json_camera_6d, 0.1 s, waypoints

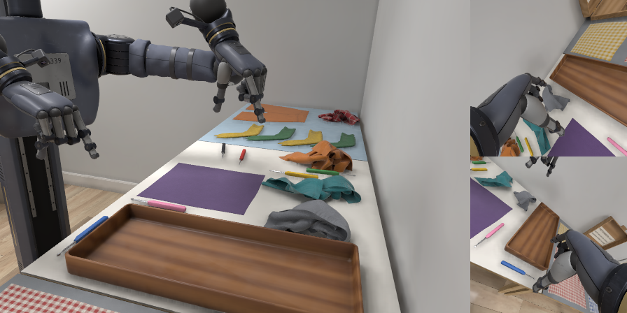R -305 -6 626, 10 95 30, 95 -1 -30, 72, tips 15 -12 123, 16 105 124, 6 44 75, -10 40 67, -22 39 60. L 6 -88 684, -3 94 34, -74 -25 62, 72, tips 15 12 123, 15 -105 124, 6 -43 74, -10 -40 66, -21 -39 59. Base. Camera 401, 4 -94 -34
{"right": {"position": [-0.305, -0.006, 0.626], "rotation": [0.279, -0.319, 0.906, 0.955, -0.006, -0.297], "gripper": 0.072, "thumb": [0.015, -0.012, 0.123], "index": [0.016, 0.105, 0.124], "middle": [0.006, 0.044, 0.075], "ring": [-0.010, 0.040, 0.067], "little": [-0.022, 0.039, 0.060]}, "left": {"position": [0.006, -0.088, 0.684], "rotation": [-0.671, 0.233, -0.704, -0.740, -0.254, 0.623], "gripper": 0.072, "thumb": [0.015, 0.012, 0.123], "index": [0.015, -0.105, 0.124], "middle": [0.006, -0.043, 0.074], "ring": [-0.010, -0.040, 0.066], "little": [-0.021, -0.039, 0.059]}, "base": [0.000, 0.000, 0.000]}

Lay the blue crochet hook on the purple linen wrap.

{"right": {"position": [-0.303, 0.006, 0.633], "rotation": [0.278, -0.317, 0.907, 0.955, -0.007, -0.295], "gripper": 0.054, "thumb": [0.015, 0.001, 0.124], "index": [0.015, 0.091, 0.124], "middle": [0.006, 0.044, 0.075], "ring": [-0.010, 0.040, 0.067], "little": [-0.021, 0.039, 0.060]}, "left": {"position": [0.047, -0.082, 0.746], "rotation": [-0.779, 0.222, -0.587, -0.627, -0.281, 0.726], "gripper": 0.051, "thumb": [0.015, -0.001, 0.124], "index": [0.015, -0.087, 0.119], "middle": [0.006, -0.043, 0.074], "ring": [-0.010, -0.040, 0.066], "little": [-0.021, -0.039, 0.059]}, "base": [0.000, 0.000, 0.000]}
